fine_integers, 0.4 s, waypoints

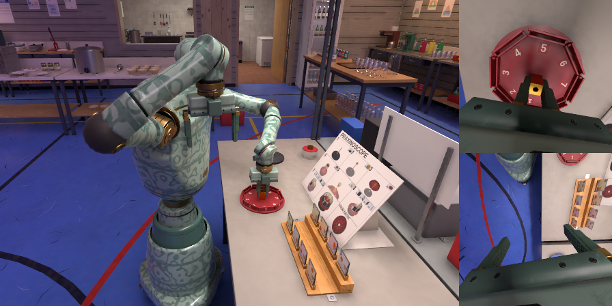R 323 -374 420, 2 0 -100, 85 53 1, 110. L 414 -13 29, -1 0 -100, 94 35 -1, 22. Base. Camera 550 -1024 715, -24 87 -44, 96 27 0
32276,-37408,41996,15136,27385,158,11000,41361,-1338,2884,-17938,-25752,118,2168,0,0,0

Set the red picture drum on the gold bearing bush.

32273,-37394,42000,15134,27381,157,11000,41280,-1335,3434,-17933,-25747,131,0,-1,22,0
